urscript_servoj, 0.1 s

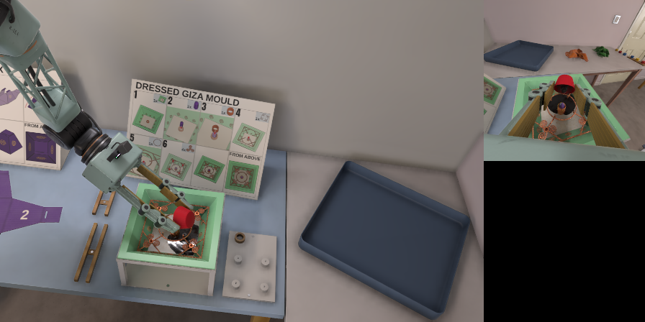R joints 9 41 122 -71 66 162, 559 -382 173, -30 -83 -47, -94 34 0, 54. Torso joints 148. Camera -108 -509 1126, 68 -2 -73, 9 -99 10
servoj([0.1588, 0.7209, 2.1314, -1.2439, 1.1588, 2.8278])
rq_move(176)
set_torso([0.148])

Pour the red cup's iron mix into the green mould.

rq_move(177)
